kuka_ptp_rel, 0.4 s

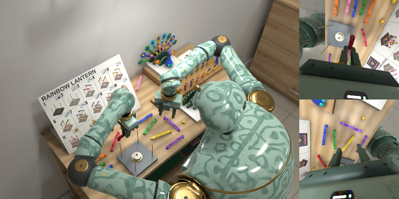R joints 116 36 -98 122 -114 101 -61, 422 -115 135, 1 1 -100, -90 -43 -1, 47. L joints 111 29 -88 106 135 -114 17, 479 91 164, 0 0 -100, 99 -15 0, 11. Torso joints 219. Base. Camera -29 555 1166, 42 -50 -76, -77 -64 0

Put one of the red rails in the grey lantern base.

R: PTP_REL {A1 -0.01, A2 0.60, A3 -0.14, A4 0.38, A5 -0.09, A6 -0.10, A7 -0.18}
L: PTP_REL {A1 -0.47, A2 -0.16, A3 -0.17, A4 0.37, A5 -0.73, A6 0.44, A7 0.25}
L: GRIP(0.0)
